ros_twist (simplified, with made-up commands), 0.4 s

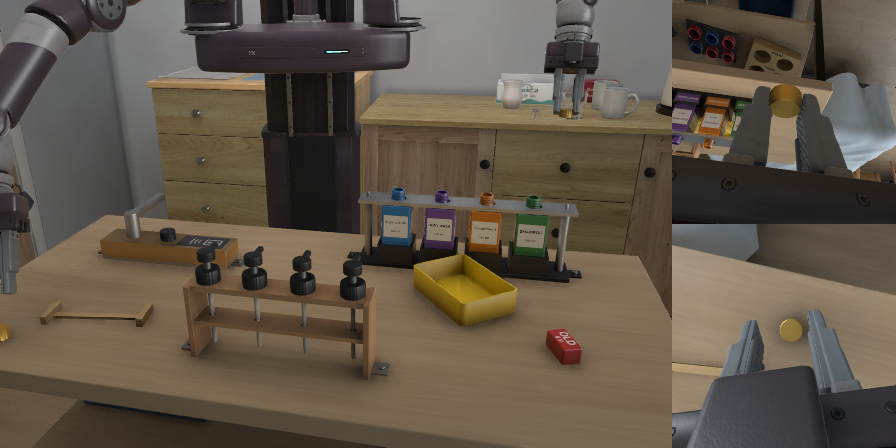R 654 -396 77, 50 11 -86, 18 -98 -2, 39. L 187 517 213, 39 -11 -91, 26 96 0, 24. Base. Camera 1367 83 453, -93 -2 -38, -1 100 -2

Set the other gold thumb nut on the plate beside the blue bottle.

right_twist: {linear: {x: 0.002, y: 0.000, z: -0.048}, angular: {x: -0.01, y: -0.02, z: 0.01}}
right_gripper: {position: 0.039}
left_twist: {linear: {x: -0.001, y: -0.001, z: 0.001}, angular: {x: 0.00, y: 0.00, z: 0.00}}
left_gripper: {position: 0.018}
cmd_vel: {linear: {x: 0.000, y: 0.000}, angular: {z: 0.000}}
